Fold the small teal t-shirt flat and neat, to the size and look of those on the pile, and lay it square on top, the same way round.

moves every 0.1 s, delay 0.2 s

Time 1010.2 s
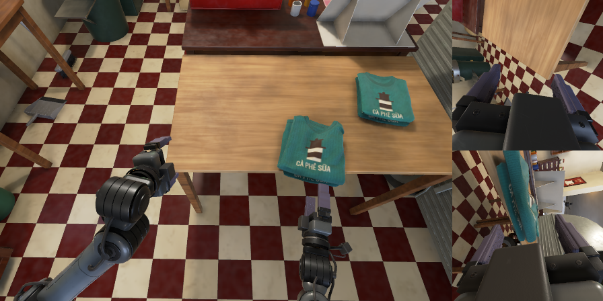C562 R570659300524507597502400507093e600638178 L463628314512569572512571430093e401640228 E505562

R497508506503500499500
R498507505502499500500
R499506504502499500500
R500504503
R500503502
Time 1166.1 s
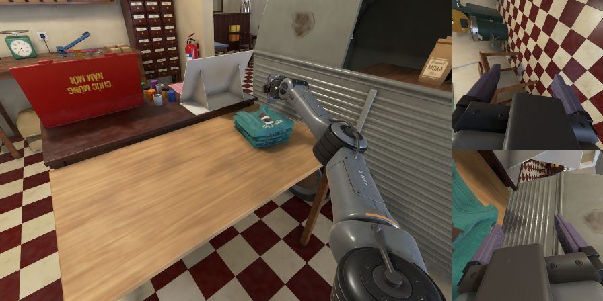C535 R550585498500532595500405532092e567573359 L416621221434553553541585467093e443598113 E428535

R498508507501501500500
R498508505501501499500
R499508503501502500500
R500508502501501500500
R501508501
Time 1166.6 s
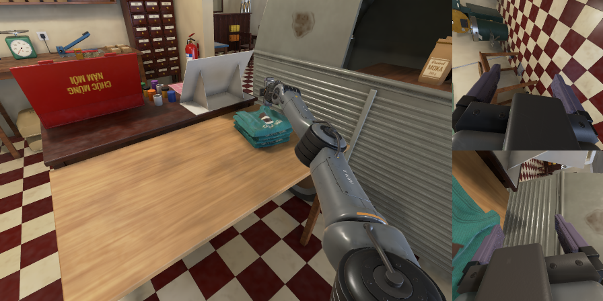C535 R548589502503530595500405530092e558574360 L416621221434553553541585467093e443598113 E428535

R501509500
R500509500
R500509500
R500508500
R500508500
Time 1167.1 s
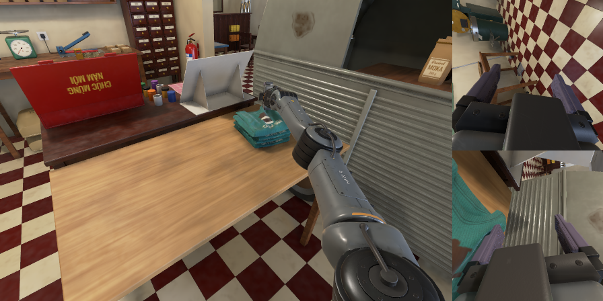C535 R549594502503529596501404529092e558576360 L416621221434553553541585467093e443598113 E428535

R500507500
R500506500
R500504500
R500503500
hold
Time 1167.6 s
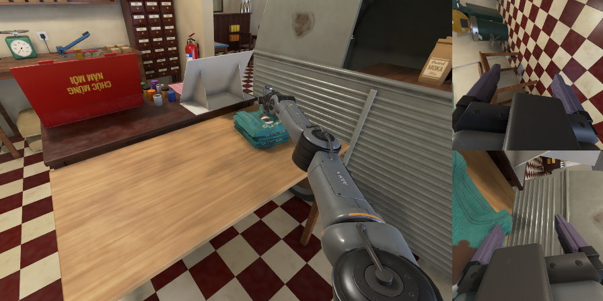C535 R549598502503529596501404529092e557577360 L416621221434553553541585467093e443598113 E428535

R501500501
R502500502
R501498502
R502493503501500500500
R502498503
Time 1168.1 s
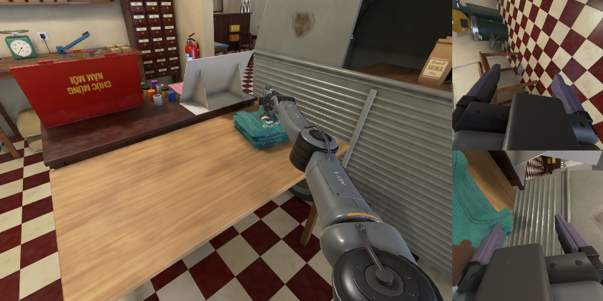C535 R549598503503530595501404530092e554577361 L416621221434553553541585467093e443598113 E428535

R501504501
R501504500499501500500
hold
R501500502500500500500
R502495503501500500500
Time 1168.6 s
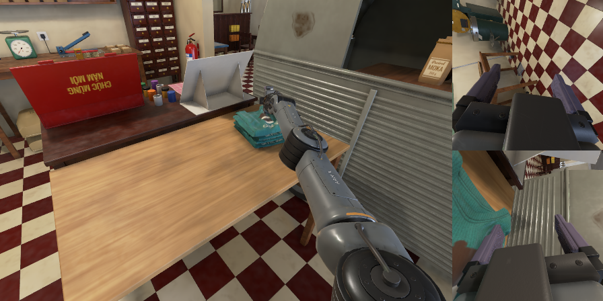C535 R550598503504529596501404529092e549576361 L416621221434553553541585467093e443598113 E428535

R502495503 Le501500499
R503502501499500500500 Le504498498
R502506501
R501504501
hold
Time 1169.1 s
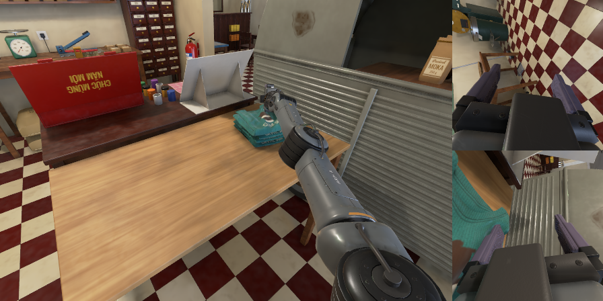C535 R551598503504529596501404529092e549576361 L416621221434553553541585467093e443598113 E428535

R500499502499500500500
hold
hold
R500492500502500500500e511501500
R499495499501500500500e523501499 Le500500499
R501502498e518501500
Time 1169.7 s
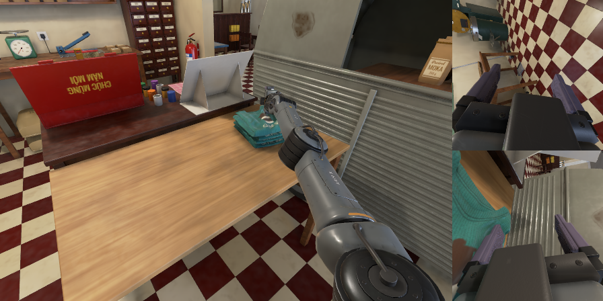C535 R551598503503528596501404528092e551576361 L416621221434553553541585467093e443598113 E428535

R501501498e508500499
R499495499e505498499
R499493499500499500500e508497499
R500492498
R501492497
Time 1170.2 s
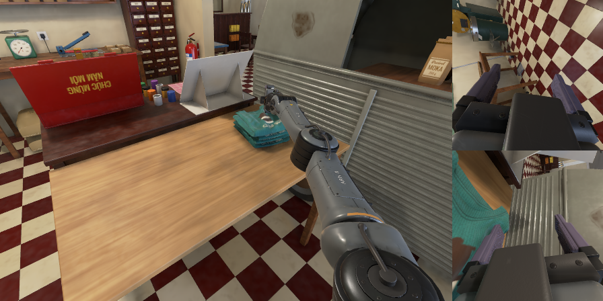C535 R551596503503528596501404528092e558576360 L416621221434553553541585467093e443598113 E428535

R501491496
R500491496
R500492496500499500500
R500492495
R501492494499499500500
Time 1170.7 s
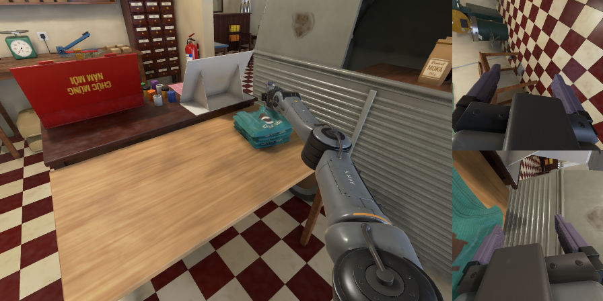C535 R551591501502528596501404528092e565574359 L416621221434553553541585467093e443598113 E428535

R501492494498499500500
R500492493498498500500
R500493491497498500500e514499496
R501493488496498500500e515500496
R501492487496498500500
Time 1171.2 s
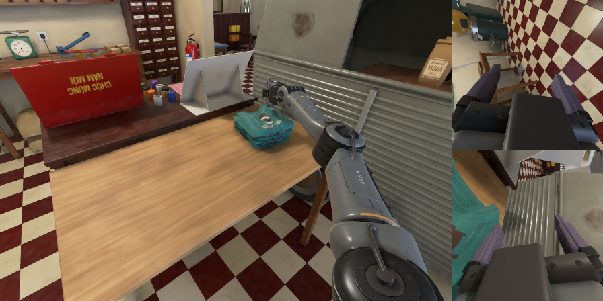C535 R551587497500530595500405530092e572573357 L416621221434553553541585467093e443598113 E428535

R502493485496497500500
R501494483496497500500
R502493482496498499500
R502493481496498500500
R502493479497498500500
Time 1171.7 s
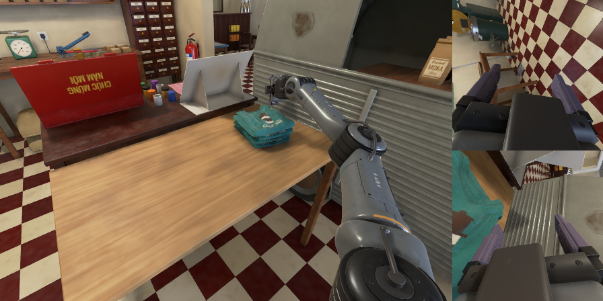C535 R552582489496537593498407537092e582571354 L416621221434553553541585467093e443598113 E428535

R502494478497498500500
R502495476496497500500e517503493
R503495476496497500500
R502495478496498500500
R502495480497498500500
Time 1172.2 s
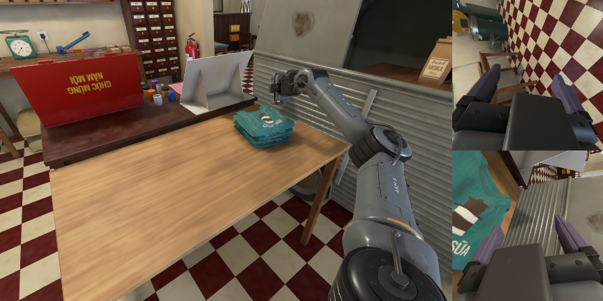C535 R553579476492544590496410543092e592571349 L416621221434553553541585467093e443598113 E428535

R501495483498498500500
R502497486498499500500
R501498490498500500500
R501499493
R500499496499499500500
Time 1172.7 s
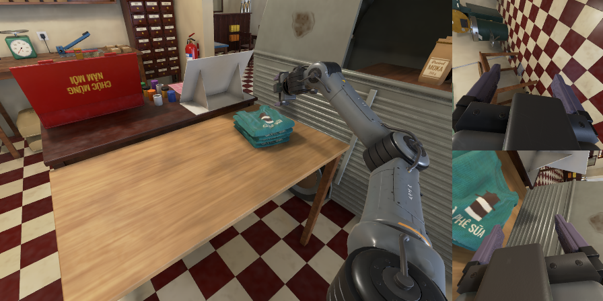C535 R554577466490548587494412547092e597571346 L416621221434553553541585467093e443598113 E428535

hold
hold
hold
R499499499
R500498497
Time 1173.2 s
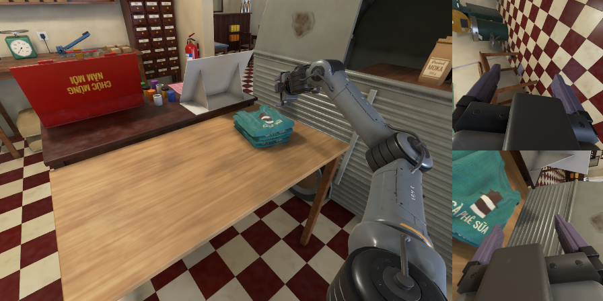C535 R554576465489549587494413548092e597571346 L416621221434553553541585467093e443598113 E428535

R501497494
R501496492499501500500
R500494490498501499500
R500493488
R501493488498501500500
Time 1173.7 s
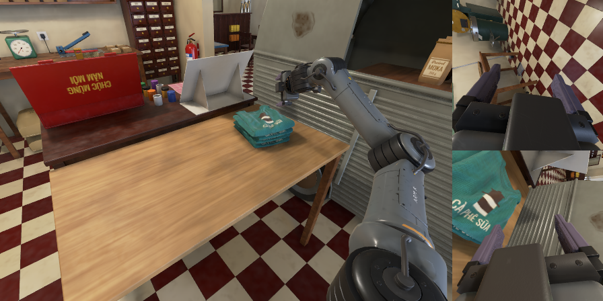C535 R554574461490550586494413550092e598571345 L416621221434553553541585467093e443598113 E428535

R502492487
R501492487498501500500
R501492487
R500492487498500500500
R501493487
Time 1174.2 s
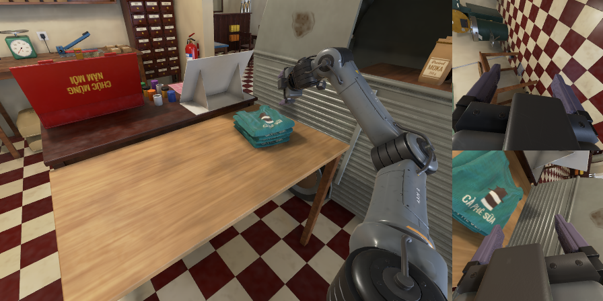C535 R555570454492552585495415552092e599570344 L416621221434553553541585467093e443598113 E428535

R501492487499501499500
R501492487498501500500e501492499
R500493487498501500500e504486496
R501493487498501499500e505486494
R501492487e505487494
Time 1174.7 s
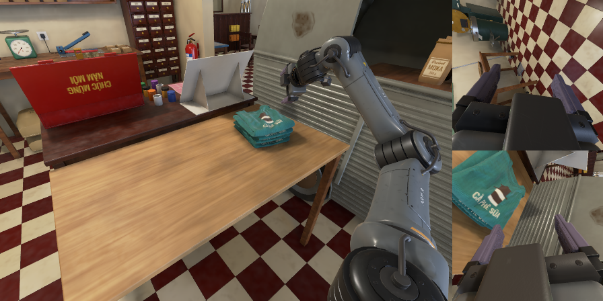C535 R555565446493555583495417555092e600567343 L416621221434553553541585467093e443598113 E428535

R501492487498501500500e505486493
R500492488e505484493
R501493488498500500500e505486493
R501494489e504486493
R500495491499500500500e503489494
